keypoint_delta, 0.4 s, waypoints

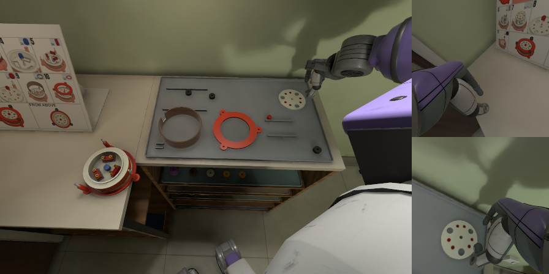R 330 466 458, -1 100 -2, 21 2 98, 28, tips 16 17 106, 16 76 108, 7 44 74, -10 40 66. L -532 400 139, 0 100 0, 96 0 -27, 9, tips 15 -29 124, 15 -64 125, 7 -43 74, -10 -40 66. Base. Head -29 60. Camera 533, 0 86 51, 100 0 0

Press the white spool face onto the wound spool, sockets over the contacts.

R506525502499500496502501504t500500500i500500499m500500499r500500500 L500500500496500501505500499t500500500i500500500m500500500r500500500 B500500500 E500500
